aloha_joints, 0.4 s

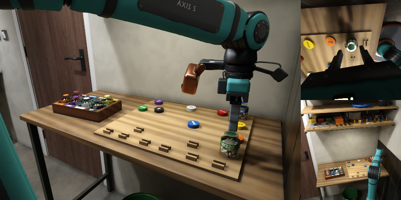R joints 35 -11 114 0 77 -130, 450 -271 111, 0 0 -100, -100 -10 0, 52. Camera -65 -295 331, 84 44 -31, 46 -89 -2
[0.608, -0.199, 1.991, -0.001, 1.347, -2.275, 0.48]

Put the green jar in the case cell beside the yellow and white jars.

[0.608, -0.193, 2.036, -0.001, 1.296, -2.276, 0.48]
